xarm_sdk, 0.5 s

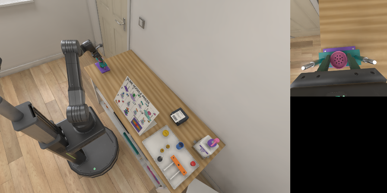R 504 557 884, 41 -1 -91, -2 -100 0, 53. Base. Camera 73 -548 1928, 42 38 -83, 78 -61 11
arm.set_servo_cartesian([503.6, 556.9, 884.4, -179.8, -24.1, -1.2])
arm.set_gripper_position(409)
base.move(0.0, 0.0, 0.0)

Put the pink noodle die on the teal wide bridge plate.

arm.set_servo_cartesian([503.6, 555.0, 881.4, -179.8, -24.2, -1.2])
arm.set_gripper_position(333)
base.move(0.2, 0.2, 0.0)
